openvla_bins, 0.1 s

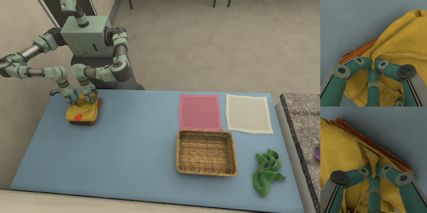R -585 -28 1163, 5 69 72, 6 -72 69, 0, tips 0 -8 147, 6 5 148, -5 5 148. L -454 -38 1150, 4 71 70, -6 70 -71, 2, tips 0 8 148, 9 -6 148, -8 -5 148. Base. Camera 1835, -7 -49 -87

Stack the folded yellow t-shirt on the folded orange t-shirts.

128 125 123 125 128 128 92 128 128 128 128 128 128 128 128 128 127 125 123 125 129 127 90 128 128 128 128 128 128 128 128 128 128 128 128
